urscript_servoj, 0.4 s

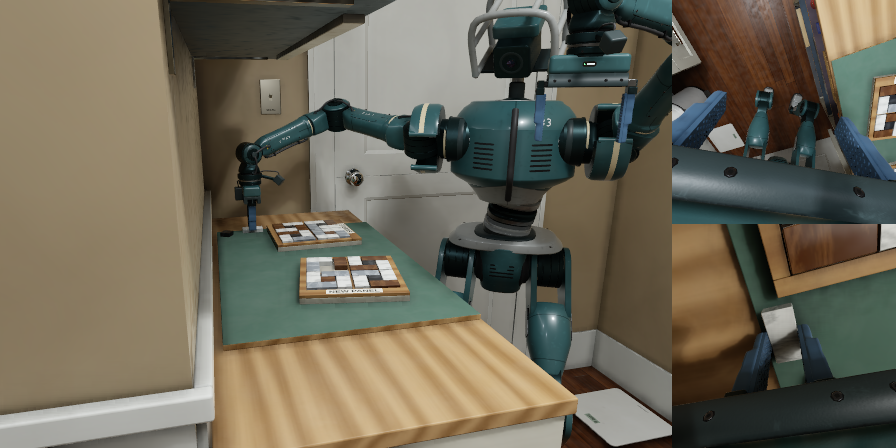R joints 67 120 -92 84 -75 69 17, 129 -702 33, 1 0 -100, 83 55 0, 28. L joints 133 18 -111 72 -50 98 -131, 480 96 335, 0 0 -100, 0 -100 0, 110. Torso joints 352. Base. Camera 1366 -12 398, -91 -32 -25, -33 95 -1
servoj([1.1670, 2.0982, -1.6067, 1.4593, -1.3131, 1.2093, 0.2971]) # right
rq_move(189) # right
servoj([2.3227, 0.3165, -1.9362, 1.2486, -0.8731, 1.7177, -2.2903]) # left
rq_move(0) # left
set_torso([0.352])
set_base([0.000, 0.000, 0.0000])

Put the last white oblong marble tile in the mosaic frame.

servoj([1.1603, 2.1056, -1.5850, 1.4632, -1.3118, 1.2257, 0.2978]) # right
rq_move(204) # right
set_base([0.000, 0.000, -0.0001])
